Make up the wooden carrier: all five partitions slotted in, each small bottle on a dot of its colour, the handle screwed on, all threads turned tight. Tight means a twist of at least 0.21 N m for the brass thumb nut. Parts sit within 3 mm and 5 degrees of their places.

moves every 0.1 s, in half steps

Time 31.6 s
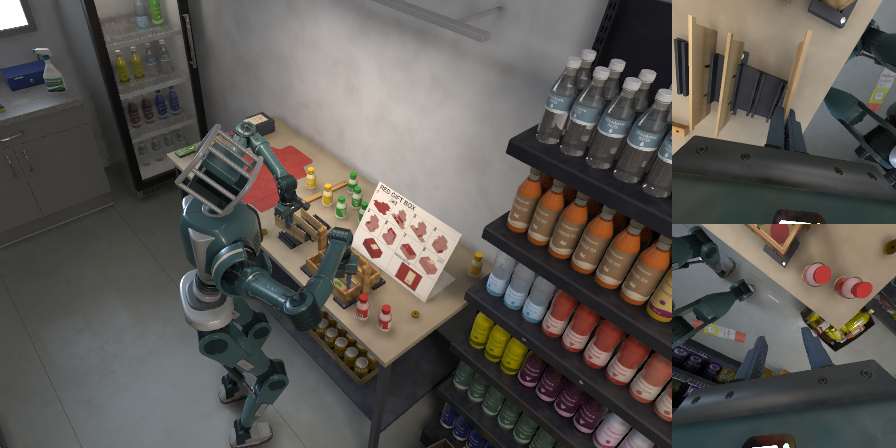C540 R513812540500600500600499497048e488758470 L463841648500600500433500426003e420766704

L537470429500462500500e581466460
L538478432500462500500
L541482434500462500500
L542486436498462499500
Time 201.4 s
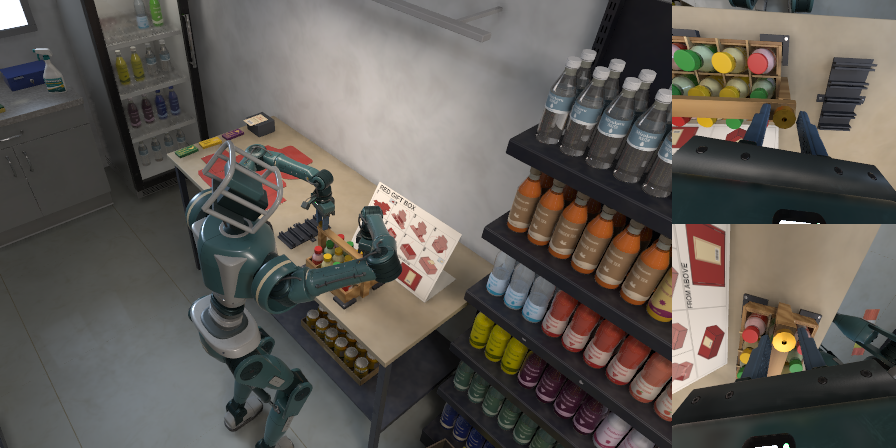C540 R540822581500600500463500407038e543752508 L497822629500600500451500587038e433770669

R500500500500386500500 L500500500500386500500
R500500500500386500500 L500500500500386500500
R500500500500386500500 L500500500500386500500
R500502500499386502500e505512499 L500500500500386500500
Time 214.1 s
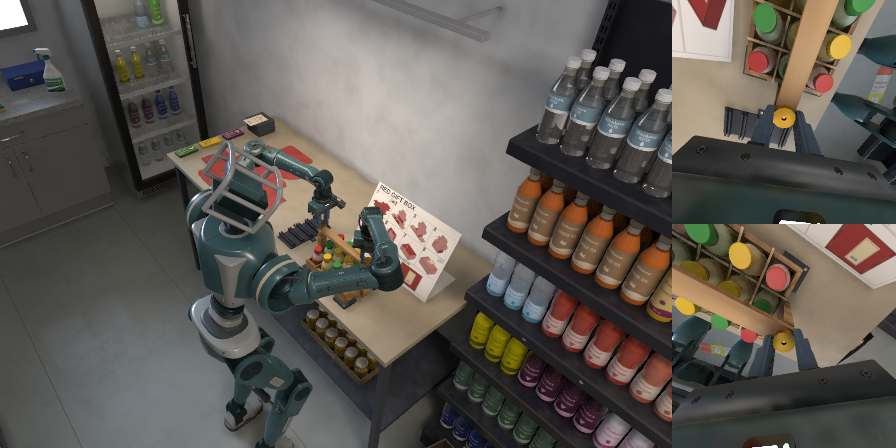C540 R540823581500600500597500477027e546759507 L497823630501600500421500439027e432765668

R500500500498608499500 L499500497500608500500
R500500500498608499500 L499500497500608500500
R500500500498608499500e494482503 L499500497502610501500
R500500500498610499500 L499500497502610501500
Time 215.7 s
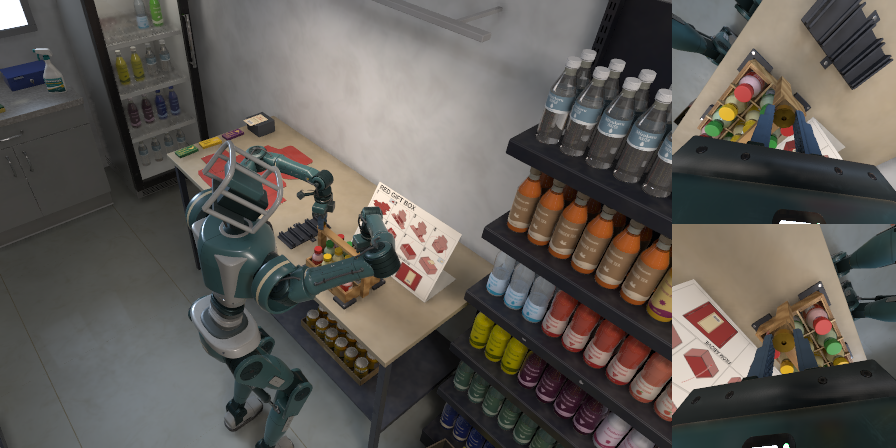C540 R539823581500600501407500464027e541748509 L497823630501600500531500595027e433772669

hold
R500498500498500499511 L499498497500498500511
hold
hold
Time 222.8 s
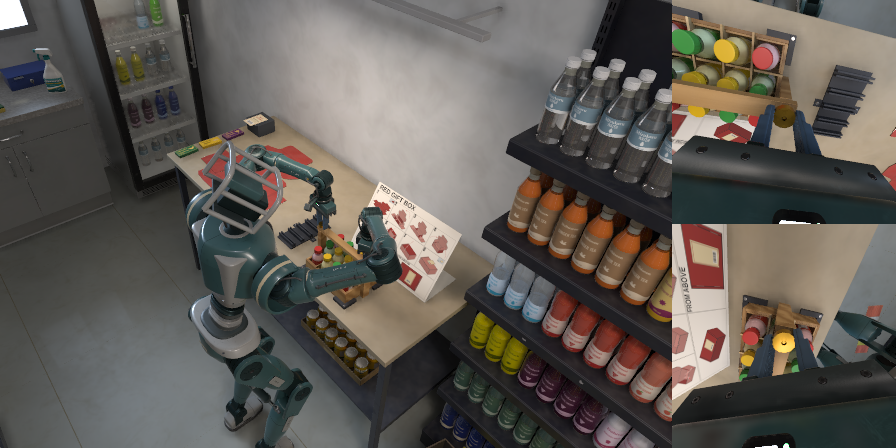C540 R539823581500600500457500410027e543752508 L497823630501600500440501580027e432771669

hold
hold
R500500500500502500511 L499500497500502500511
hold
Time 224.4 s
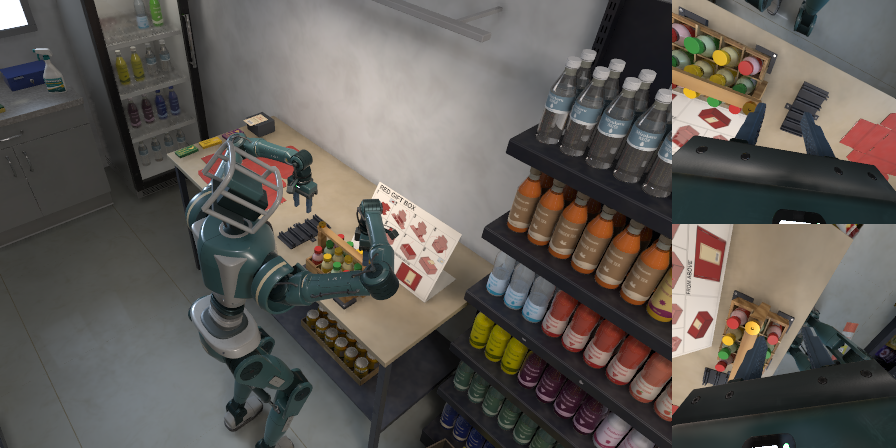C540 R537802564500600500482500402050e539749490 L477802631501600500422501563050e415761672

R498496492500498500500
R500500500
hold
hold
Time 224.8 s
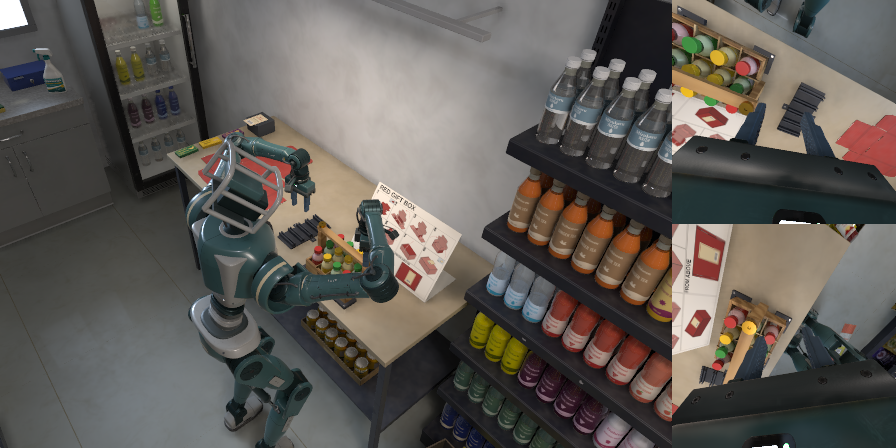C540 R537802563500600500482500402050e538750489 L476802631500600500422501562050e414761673

hold
hold
L500500500500498500500
hold
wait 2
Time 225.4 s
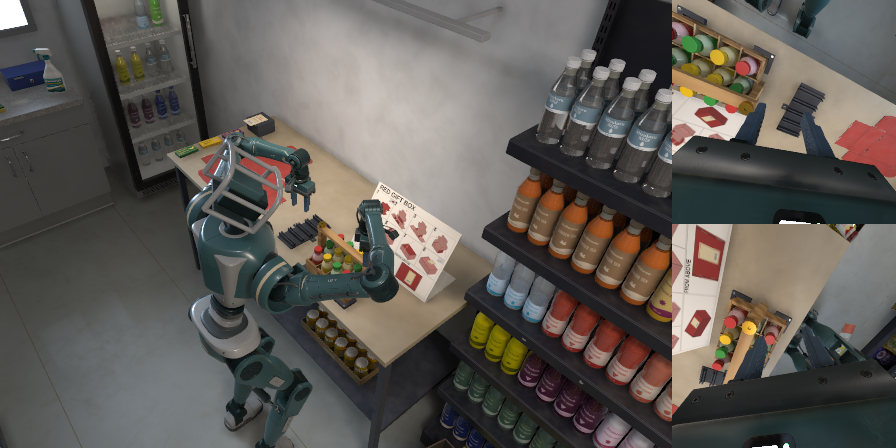C540 R537802563500600500482500402050e538750489 L476802631500600500421501561050e414761673

hold
hold
hold
hold
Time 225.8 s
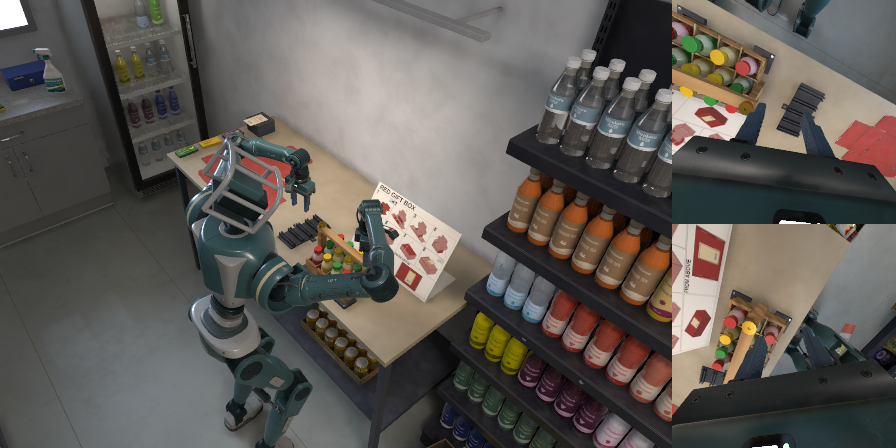C540 R537802563500600500482500402050e538750489 L476802631500600500421501561050e414760672

hold
hold
hold
hold
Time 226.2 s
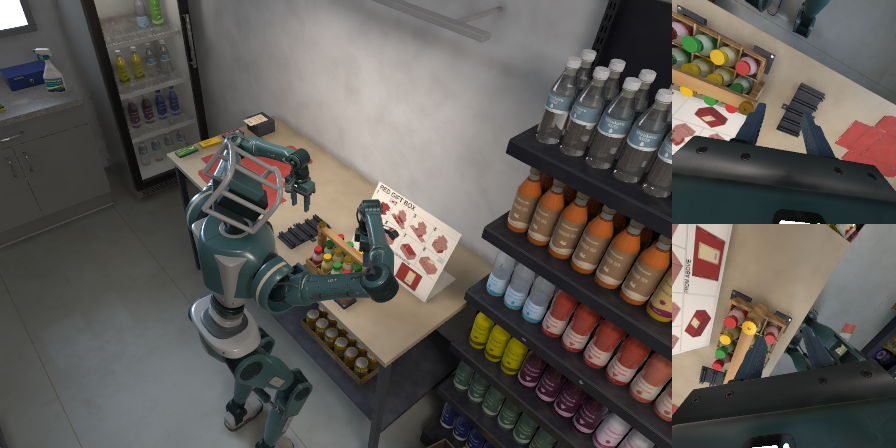C540 R537802563500600500482500402050e538750489 L476802631500600500421501561050e414760672

done
